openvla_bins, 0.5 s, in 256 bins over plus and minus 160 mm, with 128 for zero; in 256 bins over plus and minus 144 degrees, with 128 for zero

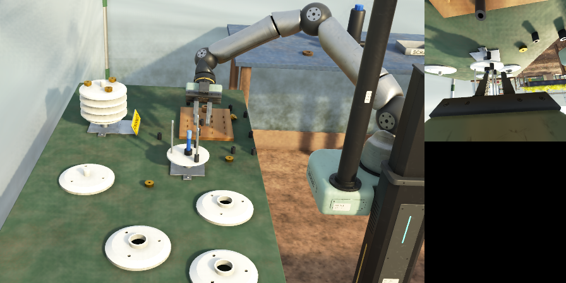R -32 -62 1533, -6 91 -41, 100 7 1, 26. Base. Camera 774, 6 -88 -47

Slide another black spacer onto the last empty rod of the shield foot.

119 182 139 120 139 135 60 128 128 128
